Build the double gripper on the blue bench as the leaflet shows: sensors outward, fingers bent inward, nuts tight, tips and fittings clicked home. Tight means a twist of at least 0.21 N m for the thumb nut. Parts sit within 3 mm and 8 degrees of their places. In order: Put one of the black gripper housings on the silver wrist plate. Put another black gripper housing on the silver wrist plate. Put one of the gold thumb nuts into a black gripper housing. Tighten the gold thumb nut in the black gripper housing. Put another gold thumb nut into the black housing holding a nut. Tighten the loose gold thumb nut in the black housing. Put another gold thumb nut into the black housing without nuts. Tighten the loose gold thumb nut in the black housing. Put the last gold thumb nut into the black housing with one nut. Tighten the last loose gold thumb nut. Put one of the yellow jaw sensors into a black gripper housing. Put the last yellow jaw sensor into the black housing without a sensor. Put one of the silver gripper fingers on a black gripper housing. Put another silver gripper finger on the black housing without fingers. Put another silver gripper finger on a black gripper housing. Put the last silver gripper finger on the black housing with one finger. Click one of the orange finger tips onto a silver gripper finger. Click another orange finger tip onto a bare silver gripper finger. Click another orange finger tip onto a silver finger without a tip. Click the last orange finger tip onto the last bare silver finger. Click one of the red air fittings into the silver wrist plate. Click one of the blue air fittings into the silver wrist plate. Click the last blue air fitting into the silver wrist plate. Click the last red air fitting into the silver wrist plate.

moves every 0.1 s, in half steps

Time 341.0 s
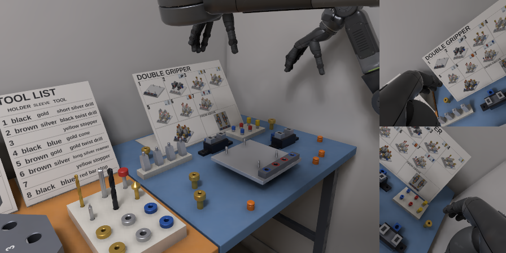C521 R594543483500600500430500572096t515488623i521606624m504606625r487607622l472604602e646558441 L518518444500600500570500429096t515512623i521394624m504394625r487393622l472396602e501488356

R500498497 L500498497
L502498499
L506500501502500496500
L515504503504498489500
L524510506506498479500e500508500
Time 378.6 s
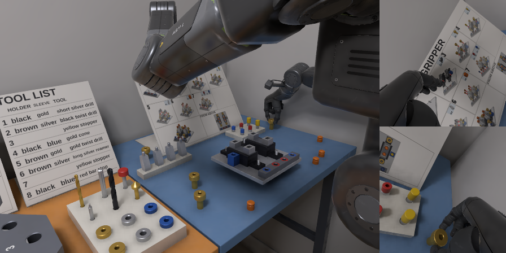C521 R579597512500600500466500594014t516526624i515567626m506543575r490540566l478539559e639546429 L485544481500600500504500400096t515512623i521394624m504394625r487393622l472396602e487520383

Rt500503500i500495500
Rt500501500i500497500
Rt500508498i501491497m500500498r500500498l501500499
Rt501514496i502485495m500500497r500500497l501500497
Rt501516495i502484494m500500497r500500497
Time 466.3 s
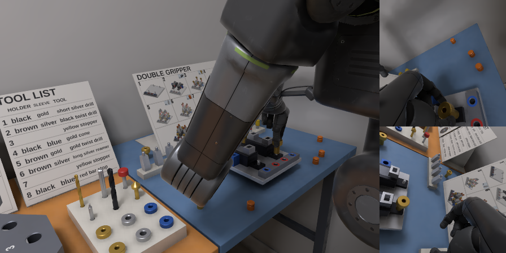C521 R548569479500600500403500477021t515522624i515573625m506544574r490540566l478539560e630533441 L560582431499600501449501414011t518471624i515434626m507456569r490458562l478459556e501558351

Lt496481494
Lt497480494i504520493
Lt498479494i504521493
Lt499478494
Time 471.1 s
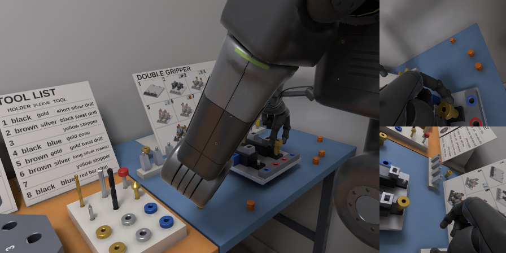C521 R548569479500600500403500477021t515522624i515573625m506544574r490540566l478539560e630533441 L559583430499600501449501414002t502465624i530441625m507456570r490458562l478459556e501558351

Lt497503500i503496500
Lt502505500i498494500
Lt510508500i490492500
Lt516507500i484493500
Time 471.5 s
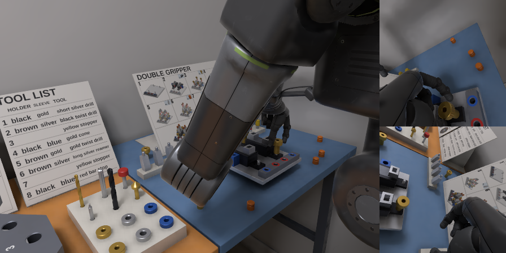C521 R548569479500600500403500477021t515522624i515573625m506544574r490540566l478539560e630533441 L559583431499600501449501414011t504471625i528433625m507456570r490458562l478459556e501558351

Lt515505500i486496500
Lt509497499i493504499
Lt503487498i499514498
Lt501479495i502521495
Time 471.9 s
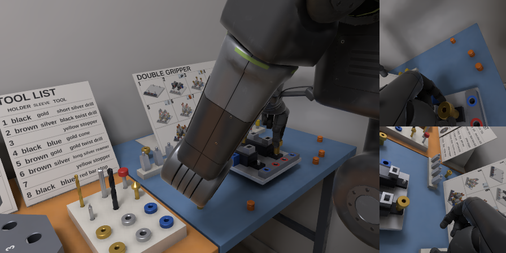C521 R548569479500600500403500477021t515522624i515573625m506544574r490540566l478539560e630533441 L559583431499600501449501414012t518471624i515433625m507456570r490458562l478459556e501558351

Lt496482495i503520495
Lt496482495
Lt496481495i504520494
Lt497480494i504520493
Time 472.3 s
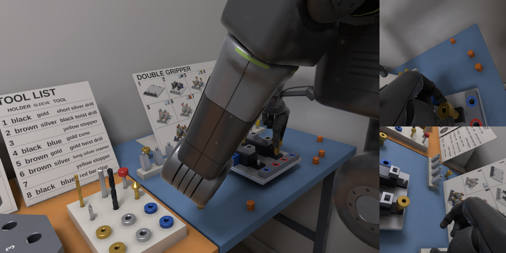C521 R548569479500600500403500477021t515522624i515573625m506544574r490540566l478539560e630533441 L560583431499600501449501414011t516471624i516434626m507456570r490458562l478459556e501558351

Lt498479494i504521493
Lt498478494i503521493
Lt500477494i501521493
Lt502477495i499521493
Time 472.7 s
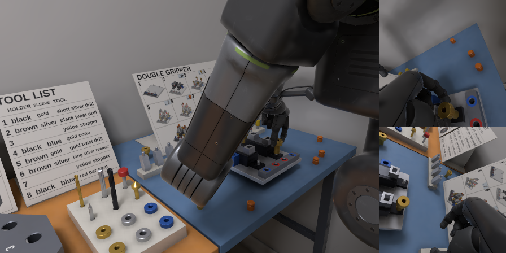C521 R548569479500600500403500477021t515522624i515573625m506544574r490540566l478539560e630533441 L560583431499600501449501414008t507469624i525436626m507456570r490458562l478459556e501558351

Lt504477495i497521493
Lt497497500i504502500
Lt496500500i505499500
Lt496502500i505497500
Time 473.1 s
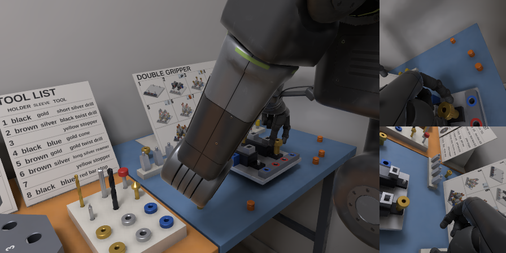C521 R548569479500600500403500477021t515522624i515573625m506544574r490540566l478539560e630533441 L559583431499600501449501414004t503466625i529439626m507456570r490458562l478459556e501558351

Lt499503500i501496500
L500498497t506507500i493493500
Lt514508500i486493500
Lt517506500i484495500
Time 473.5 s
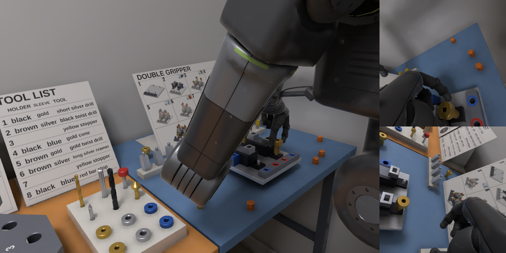C521 R548569479500600500403500477021t515522624i515573625m506544574r490540566l478539560e630533441 L559583431499600501449501414014t507473625i525431626m507456570r490458562l478459556e501558351

Lt512500500i490501500
Lt505490498i497510498
Lt501481496i502519496
Lt500480494i503521494
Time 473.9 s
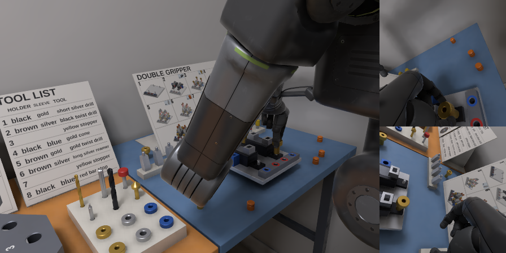C521 R548569479500600500403500477021t515522624i515573625m506544574r490540566l478539560e630533441 L559583431499600501449501414012t518471624i515433625m507456570r490458562l478459556e501558351

Lt496482495
Lt496481494
Lt496481494i504520493
Lt497479494i505521493
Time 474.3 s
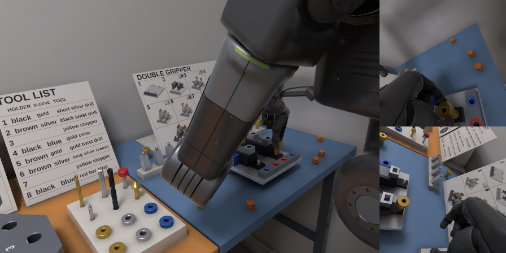C521 R548569479500600500403500477021t515522624i515573625m506544574r490540566l478539560e630533441 L560583431499600501449501414011t514471624i517434626m507456570r490458562l478459556e501558351

Lt498478494
Lt499477494i502521493
Lt501477495i500521493
Lt503477495
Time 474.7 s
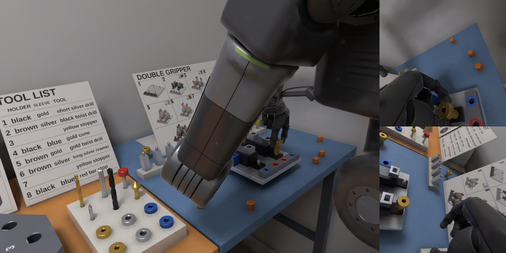C521 R548569479500600500403500477021t515522624i515573625m506544574r490540566l478539560e630533441 L560583431499600501449501414007t507468625i525437626m507456570r490458562l478459556e501558351

Lt505477495i497520493
Lt496498500i504501500
Lt495501500i506498500
Lt497503500i503496500
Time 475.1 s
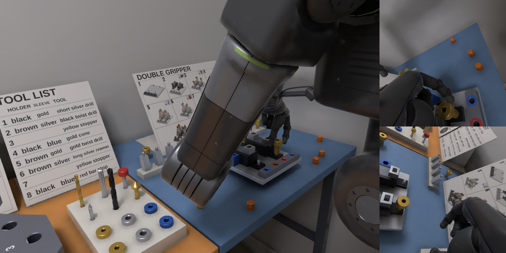C521 R548569479500600500403500477021t515522624i515573625m506544574r490540566l478539560e630533441 L559583431499600501449501414005t500467625i532438625m507456570r490458562l478459556e501558351

Lt503506500i497493500
Lt512508500i489492500
Lt516507500i484494500
Lt514503499i487498500
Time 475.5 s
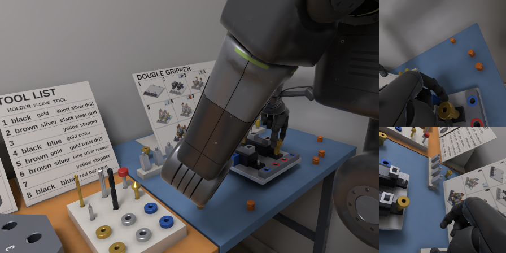C521 R548569479500600500403500477021t515522624i515573625m506544574r490540566l478539560e630533441 L559583431499600501449501414017t514475625i519430626m507456570r490458562l478459556e501558351

Lt508495498i494506499
Lt503485497i500516497
Lt501480495i503521495
Lt496482496i503520495
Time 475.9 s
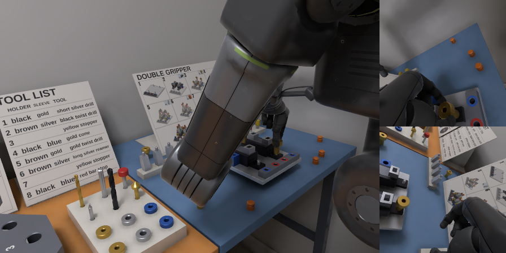C521 R548569479500600500403500477021t515522624i515573625m506544574r490540566l478539560e630533441 L559583431499600501449501414011t518470624i515434626m507456570r490458562l478459556e501558351

Li503520494
Lt496481495i504520494
Lt497480494i504520493
Lt498479494i504521493
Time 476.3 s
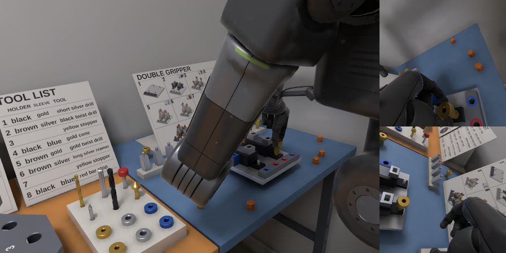C521 R548569479500600500403500477021t515522624i515573625m506544574r490540566l478539560e630533441 L560583431499600501449501414010t512470625i519434626m507456570r490458562l478459556e501558351

Lt499478494i503521493
Lt501477495i502521493
L499500498t503477495i499521493
Lt505477495i496520493
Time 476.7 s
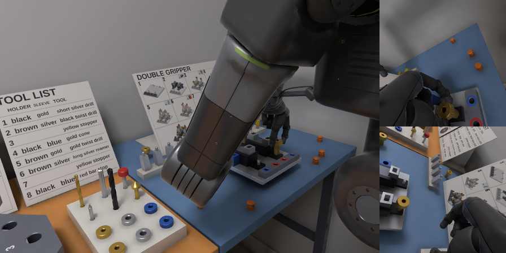C521 R548569479500600500403500477021t515522624i515573625m506544574r490540566l478539560e630533441 L559583431499600501449501414005t505467624i528439625m507456570r490458562l478459556e501558351

Lt497498500i502501500
Lt496501500i503497500
Lt497503500i504496500
Lt501504500i500494500
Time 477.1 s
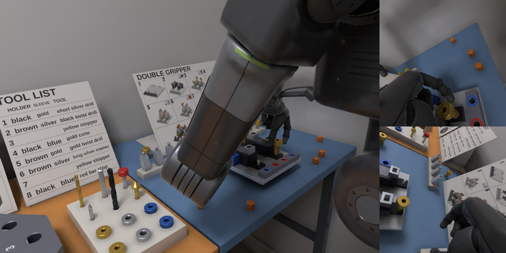C521 R548569479500600500403500477021t515522624i515573625m506544574r490540566l478539560e630533441 L559583431499600501449501414006t500468624i533437625m507456570r490458562l478459556e501558351

Lt508507500i492493500
Lt515508500i485493500
Lt516506500i485496500
Lt511499500i491502500
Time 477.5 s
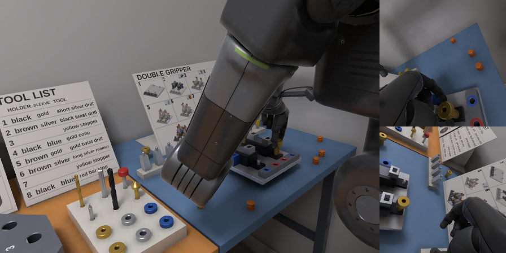C521 R548569479500600500403500477021t515522624i515573625m506544574r490540566l478539560e630533441 L559583431499600501449501414018t516475625i516430625m507456570r490458562l478459556e501558351

Lt505488498i498512498
Lt501480496i502520496
Lt496481495i503521495
Li503520494
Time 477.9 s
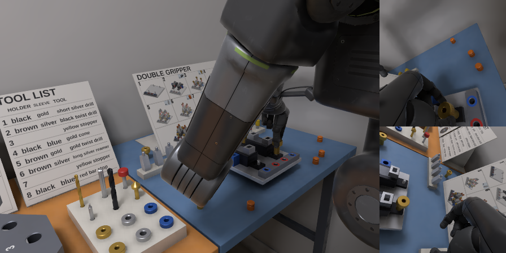C521 R548569479500600500403500477021t515522624i515573625m506544574r490540566l478539560e630533441 L560583431499600501449501414011t517471625i515434626m507456570r490458562l478459556e501558351

Lt496481494i504520493
hold
Lt497479494i504520493
Lt498478494i503521493
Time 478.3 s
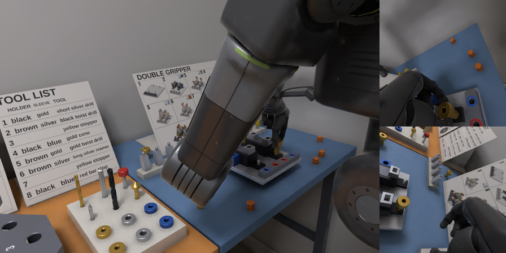C521 R548569479500600500403500477021t515522624i515573625m506544574r490540566l478539560e630533441 L560583431499600501449501414010t512471625i519435626m507456570r490458562l478459556e501558351

Lt500477494
Lt502476495i500521493
Li499521493
Lt496496500i505503500
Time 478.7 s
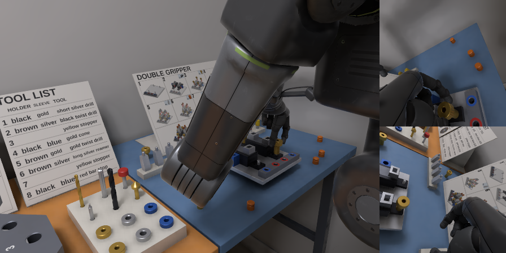C521 R548569479500600500403500477021t515522624i515573625m506544574r490540566l478539560e630533441 L559583431499600501449501414004t504466625i529440625m507456570r490458562l478459556e501558351

Lt496499500i504500500
Lt496502500i504497500
Lt498503500i501496500
Lt505506500i495493500
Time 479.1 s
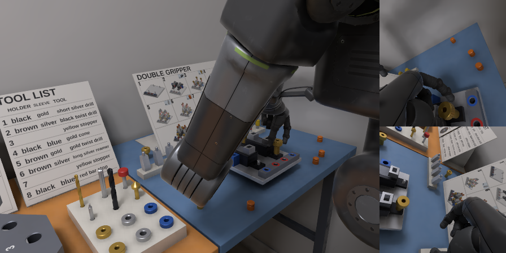C521 R548569479500600500403500477021t515522624i515573625m506544574r490540566l478539560e630533441 L559583431499600501449501414007t500468625i532437626m507456570r490458562l478459556e501558351

Lt513508500i488492500
Lt517506500i484494500
Lt513502499i488499500
Lt506492498i495508499
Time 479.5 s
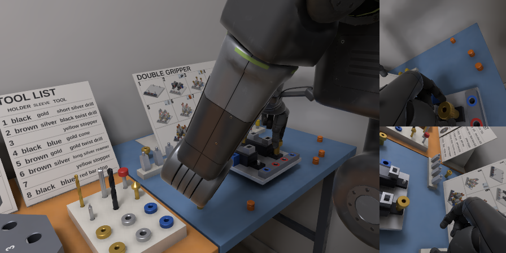C521 R548569479500600500403500477021t515522624i515573625m506544574r490540566l478539560e630533441 L559583431499600501449501414016t518474625i515430626m507456570r490458562l478459556e501558351

Lt502483496i501518496
Lt500480495i503521495
Lt496482495i503520494
Lt496482495
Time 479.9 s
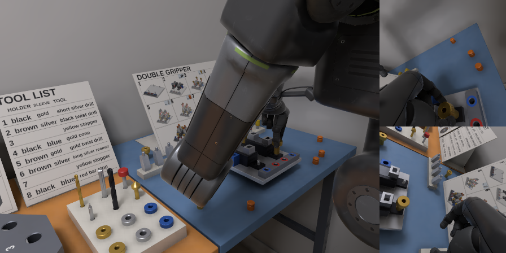C521 R548569479500600500403500477021t515522624i515573625m506544574r490540566l478539560e630533441 L560583431499600501449501414011t517471624i515434626m507456570r490458562l478459556e501558351

Lt496481494i504520493
Lt497480494i505521493
Lt497478494
Li503521493
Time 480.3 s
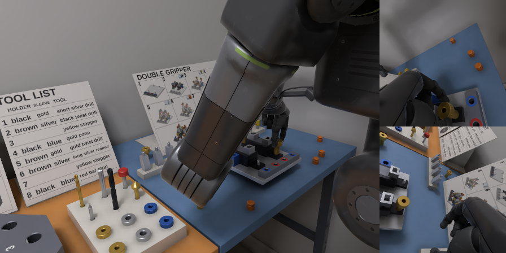C521 R548569479500600500403500477021t515522624i515573625m506544574r490540566l478539560e630533441 L560583431499600501449501414010t510470624i522435626m507456570r490458562l478459556e501558351

Lt501477495i501521493
Lt503477495i499521493
Lt505477495i496520493
Lt496498500i502500500
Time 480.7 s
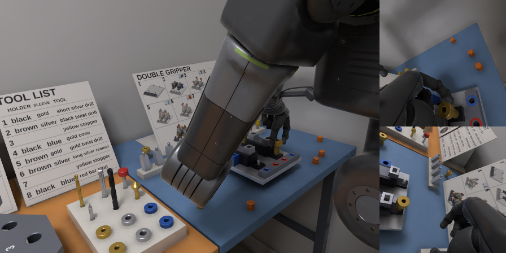C521 R548569479500600500403500477021t515522624i515573625m506544574r490540566l478539560e630533441 L559583431499600501449501414002t503466624i530440625m507456570r490458562l478459556e501558351

Lt495501500i503497500
Lt497503500i503496500
Lt502505500i498494500
Lt510508500i491493500
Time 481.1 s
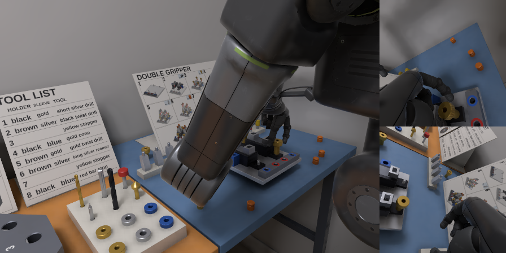C521 R548569479500600500403500477021t515522624i515573625m506544574r490540566l478539560e630533441 L559583431499600501449501414009t502470625i530434625m507456570r490458562l478459556e501558351

Lt516507500i485493500
Lt515505500i486496500
Lt509497499i492504500
Lt504487497i499514498
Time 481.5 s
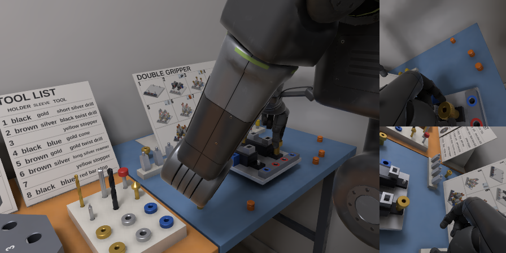C521 R548569479500600500403500477021t515522624i515573625m506544574r490540566l478539560e630533441 L559583431499600501449501414014t518473624i515432626m507456570r490458562l478459556e501558351

Lt501479495i503521495
Lt496481495i503520494
hold
Lt496481495i503520494
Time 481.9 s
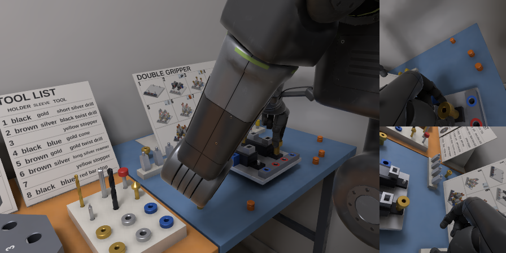C521 R548569479500600500403500477021t515522624i515573625m506544574r490540566l478539560e630533441 L560583431499600501449501414011t516471624i516434626m507456570r490458562l478459556e501558351

Lt497480494i504520493
Lt497479494i504521493
Lt499478494i504521493
Lt500477495
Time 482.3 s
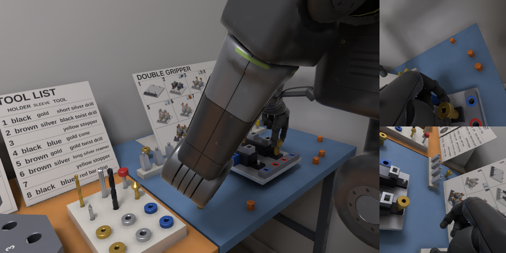C521 R548569479500600500403500477021t515522624i515573625m506544574r490540566l478539560e630533441 L560583431499600501449501414008t508469624i524436626m507456570r490458562l478459556e501558351

Lt502477495i500521493
Lt504477495i497520493
Lt497497500i503502500
Lt496500500i503498500
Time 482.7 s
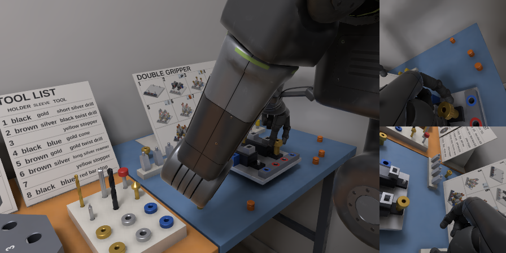C521 R548569479500600500403500477021t515522624i515573625m506544574r490540566l478539560e630533441 L559583430499600501449501414004t502467625i530439625m507456570r490458562l478459556e501558351

Lt496502500i504497500
L499500498t500503500i501496500
Lt507507500i494493500
Lt514508500i486492500
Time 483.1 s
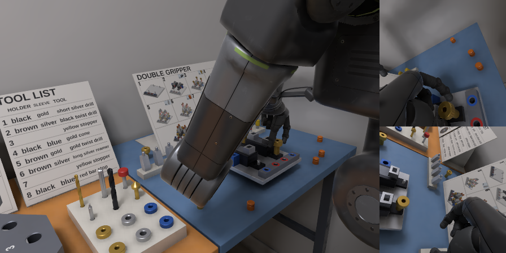C521 R548569479500600500403500477021t515522624i515573625m506544574r490540566l478539560e630533441 L559583431499600501449501414012t505471625i528433625m507456570r490458562l478459556e501558351

Lt516506500i484495500
Lt511500499i489501500
Lt506490498i497510499
Lt502482496i502519496
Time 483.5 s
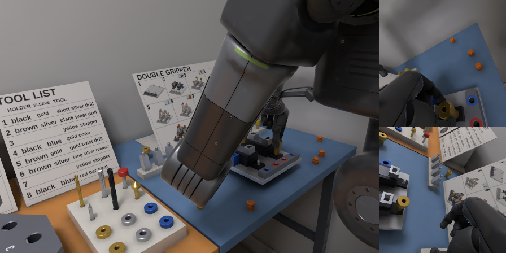C521 R548569479500600500403500477021t515522624i515573625m506544574r490540566l478539560e630533441 L559583431499600501449501414012t518471624i515433626m507456570r490458562l478459556e501559351

Lt500480495i503521494
Lt496482495i503520494
Li504520494
Lt496481494
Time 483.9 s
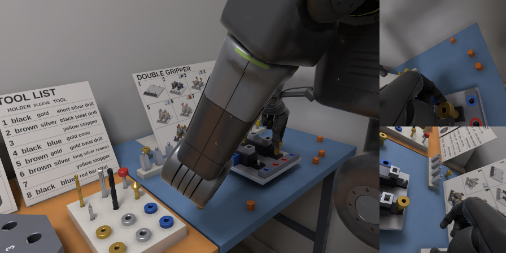C521 R548569479500600500403500477021t515522624i515573625m506544574r490540566l478539560e630533441 L559583431499600501449501414011t516470624i516433626m507456570r490458562l478459556e501559351

Lt497480494i504521493
Lt498479494i503521493
Lt500478495i503522493
Lt501477495
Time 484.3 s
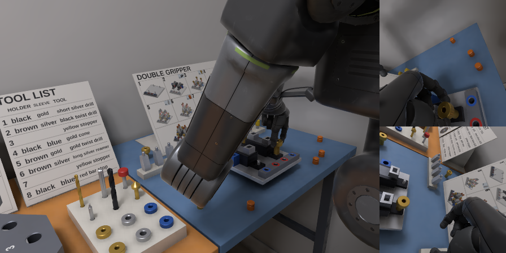C521 R548569479500600500403500477021t515522624i515573625m506544574r490540566l478539560e630533441 L559583431499600501449501414008t507469624i525436626m507456570r490458562l478459556e501559351

Lt503477495i499521493
Li496521493
Lt496499500i504501500
Lt496502500i505497500
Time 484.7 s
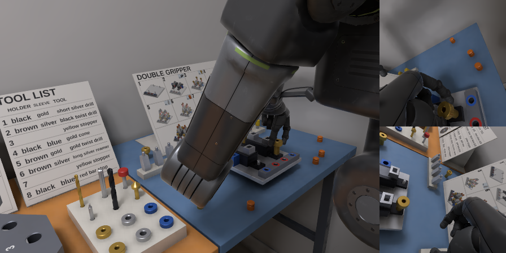C521 R548569479500600500403500477021t515522624i515573625m506544574r490540566l478539560e630533441 L559583430499600501449501414003t501466624i530440626m507456570r490458562l478459556e501559351

Lt498503500i503496500
Lt504506500i497493500
Lt511508500i489492500
Lt516507500i484494500
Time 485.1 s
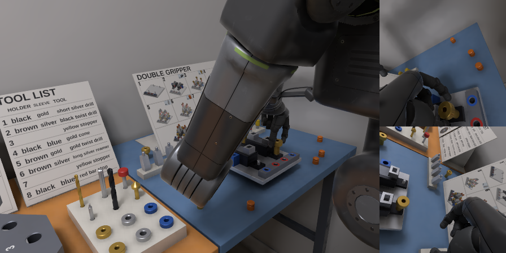C521 R548569479500600500403500477021t515522624i515573625m506544574r490540566l478539560e630533441 L559583431499600501449501414015t508473625i525431626m507456570r490458562l478459556e501558351

Lt514503500i487498500
Lt508495499i494506499
Lt503485497i500516497
Lt501479495i503521495
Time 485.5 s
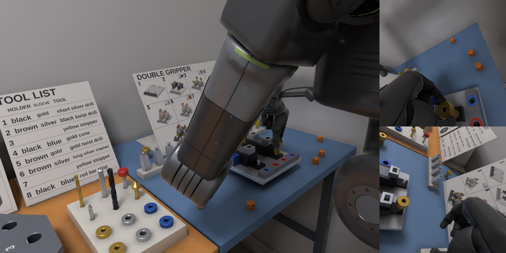C521 R548569479500600500403500477021t515522624i515573625m506544574r490540566l478539560e630533441 L559583431499600501449501414011t518471624i515433626m507456570r490458562l478459556e501559351

Lt496482495i503520494
Li503520494
Lt496481494i504520493
Lt496480494i504521493
